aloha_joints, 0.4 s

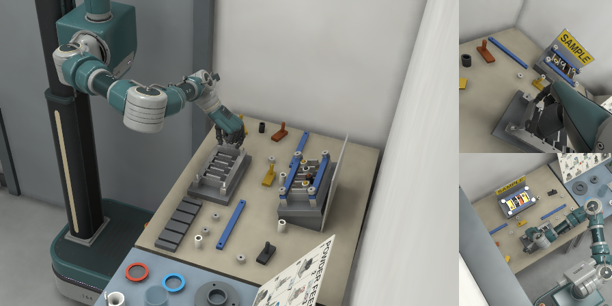R joints 98 31 -111 122 48 -76 101, 481 -4 87, -1 0 -100, 100 1 -1, 24, tips 16 19 124, 16 73 125, 7 45 63, -10 43 56, -22 42 51. Torso joints 631. Base. Camera 909 -1338 1170, -24 74 -63, 94 34 5
[1.703, 0.533, -1.940, 2.134, 0.843, -1.328, 1.771, 0.25, 0.016, 0.019, 0.124, 0.016, 0.073, 0.125, 0.007, 0.045, 0.063, -0.010, 0.043, 0.056, -0.022, 0.042, 0.051, 0.631, 0.000, 0.000, 0.000]

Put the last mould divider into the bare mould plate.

[1.694, 0.532, -1.944, 2.133, 0.826, -1.328, 1.777, 0.09, 0.016, 0.037, 0.120, 0.017, 0.057, 0.122, 0.007, 0.044, 0.063, -0.010, 0.043, 0.056, -0.021, 0.041, 0.052, 0.631, 0.000, 0.000, 0.000]
